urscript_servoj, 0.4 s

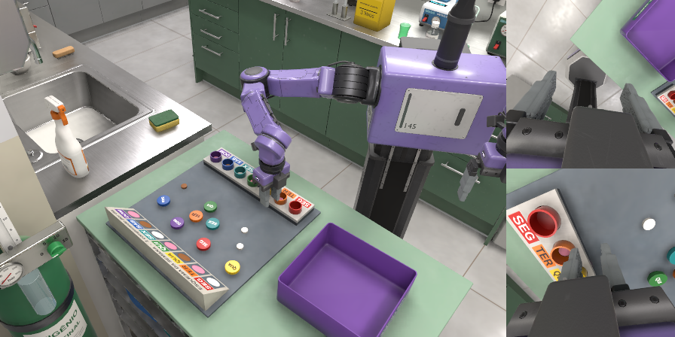R joints 129 108 52 127 -59 -120 14, 345 -430 963, -1 0 -100, 75 -66 -1, 30. L joints 155 2 37 82 12 -95 65, 487 44 1206, 0 0 -100, 0 -100 0, 94. Torso joints 781. Base. Camera 1191 -340 1845, -73 -12 -67, -17 98 1
servoj([2.2507, 1.8926, 0.9058, 2.2183, -1.0221, -2.0893, 0.2497]) # right
rq_move(174) # right
servoj([2.7055, 0.0314, 0.6413, 1.4280, 0.2111, -1.6501, 1.1377]) # left
rq_move(0) # left
set_torso([0.781])
set_base([0.000, 0.000, 0.0000])

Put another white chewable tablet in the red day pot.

servoj([2.2922, 1.6242, 0.7742, 1.8546, -1.0505, -1.8311, -0.0232]) # right
servoj([2.7055, 0.0316, 0.6415, 1.4280, 0.2117, -1.6510, 1.1381]) # left
set_base([0.000, 0.000, -0.0005])
